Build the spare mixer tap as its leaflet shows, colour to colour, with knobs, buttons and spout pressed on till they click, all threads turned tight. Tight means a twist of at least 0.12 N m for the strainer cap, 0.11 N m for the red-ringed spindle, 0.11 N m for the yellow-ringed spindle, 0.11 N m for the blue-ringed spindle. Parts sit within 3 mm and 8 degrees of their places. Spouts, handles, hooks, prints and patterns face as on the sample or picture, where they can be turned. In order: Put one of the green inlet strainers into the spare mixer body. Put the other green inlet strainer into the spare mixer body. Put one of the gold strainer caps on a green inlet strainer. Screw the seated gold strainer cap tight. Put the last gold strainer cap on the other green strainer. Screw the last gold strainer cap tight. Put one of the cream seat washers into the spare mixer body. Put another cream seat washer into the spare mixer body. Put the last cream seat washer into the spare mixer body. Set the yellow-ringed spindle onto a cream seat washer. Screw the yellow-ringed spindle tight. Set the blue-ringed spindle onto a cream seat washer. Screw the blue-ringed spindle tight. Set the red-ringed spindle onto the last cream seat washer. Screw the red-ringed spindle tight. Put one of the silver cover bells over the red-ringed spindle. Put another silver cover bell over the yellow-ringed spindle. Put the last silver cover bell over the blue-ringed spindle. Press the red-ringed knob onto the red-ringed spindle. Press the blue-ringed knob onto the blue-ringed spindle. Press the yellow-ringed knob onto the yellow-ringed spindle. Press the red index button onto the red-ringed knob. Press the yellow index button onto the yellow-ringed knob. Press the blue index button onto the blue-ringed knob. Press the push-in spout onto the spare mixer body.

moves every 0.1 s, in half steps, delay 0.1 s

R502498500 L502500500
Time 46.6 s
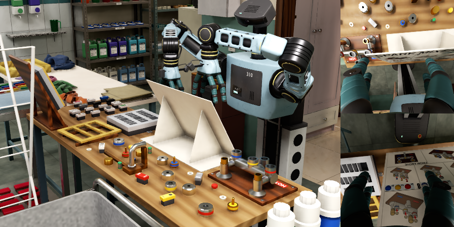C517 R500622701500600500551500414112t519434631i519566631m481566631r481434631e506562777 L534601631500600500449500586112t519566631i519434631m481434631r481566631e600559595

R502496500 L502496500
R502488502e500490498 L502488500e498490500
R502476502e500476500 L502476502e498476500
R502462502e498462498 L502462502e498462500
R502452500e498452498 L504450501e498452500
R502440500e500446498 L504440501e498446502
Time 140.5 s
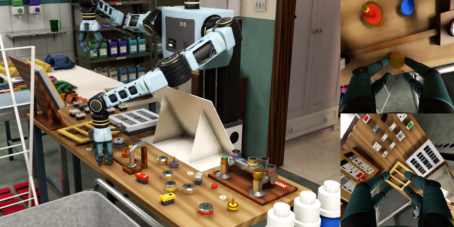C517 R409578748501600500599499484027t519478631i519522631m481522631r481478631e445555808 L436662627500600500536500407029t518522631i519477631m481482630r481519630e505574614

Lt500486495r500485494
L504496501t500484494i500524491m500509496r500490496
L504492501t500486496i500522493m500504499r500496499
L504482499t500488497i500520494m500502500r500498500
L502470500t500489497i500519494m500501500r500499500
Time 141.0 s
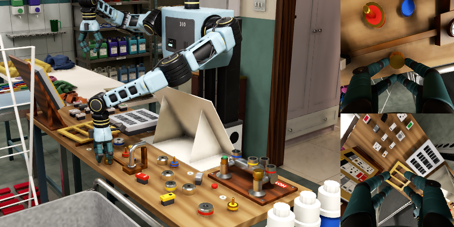C517 R409578748501600500599499484027t519478631i519522631m481522631r481478631e445555808 L436661627500600500536500407027t518521631i519477631m481494626r481506626e505574614

L502456500t500490497i500517494m500500501r500501500
L504448499t500491498i500514496m500497501r500503501
L504452499t500493498i500512497m500496502r500504502
L504462499t500494498i500511497m500495501r500505502
L502478500i500510498m500495502r500505502
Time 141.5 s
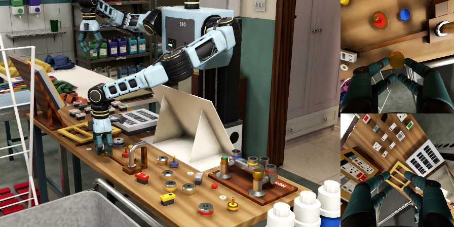C517 R409578748501600500599499484027t519478631i519522631m481522631r481478631e445555808 L436652627500600500536500407028t518522631i519477631m481491628r481509628e506570610

hold
Lt500493498i500513496m500501500r500499500
Lt500491498i500516495m500504499r500496499
Li500517495m500505498r500495498
L506498499i500515495
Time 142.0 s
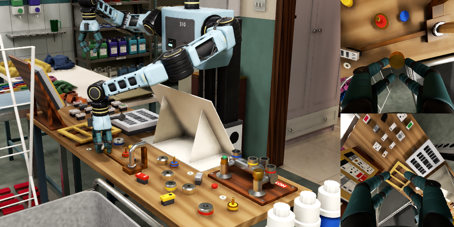C517 R409578748501600500599499484027t519478631i519522631m481522631r481478631e445555808 L436650627500600500536500407028t518521631i519477631m481489628r481511628e506569610

L509488495500496502500t500492498i500514496m500500499r500500499
L515476488500492502500t500493498i500511497m500497501r500503501
L525456479500486500500t500494499i500510497m500495502r500505502
L536438469500482500500
L549420457500476500500
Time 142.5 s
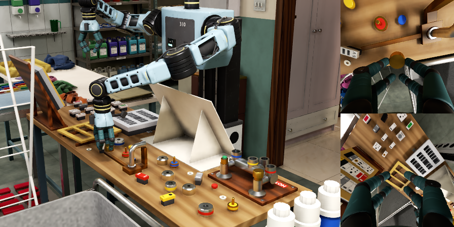C517 R409578748501600500599499484027t519478631i519522631m481522631r481478631e445555808 L438646625500600500541500409029t518522631i519477632m481489628r481512628e508567606

L560412448500470500500
L573416442500468500500
L585428441502466498500t500494498i500509497m500499500r500501500
L599446441502466498500r500502500
L611464441502466498500m500498500e607474458
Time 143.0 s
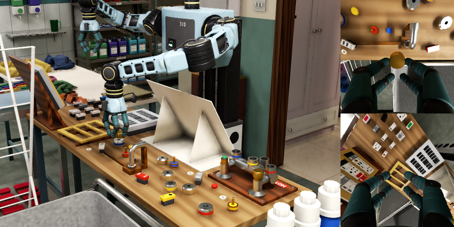C517 R409578748501600500599499484027t519478631i519522631m481522631r481478631e445555808 L453629613499600500560500420029t518522632i519477631m481487629r481514629e523558594

L620482444500468498500t500494498i500511497m500501500r500499500e618476464
L626494447500468498500t500491497i500515495m500505498r500495498
L629502451500466498500t500490497i500517494m500508497r500492497
L631506455502466498500t500489497i500518494
L631508455502466498500t500490497i500517495
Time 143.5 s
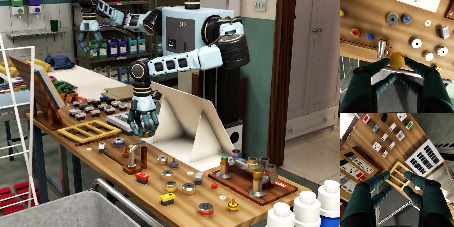C517 R409578748501600500599499484027t519478631i519522631m481522631r481478631e445556808 L478626602499600499578500437028t518521631i519477631m481491627r481510627e549554587

L632508457502466498500i500516495m500501500r500499500
L629508455500466498500t500491498i500515496m500498501r500501501
L629508455500466500500t500492498i500513496m500497501r500503501
L629508455500466498500t500493498m500497501r500503501
L630506457500468498500i500512497m500497501r500503501
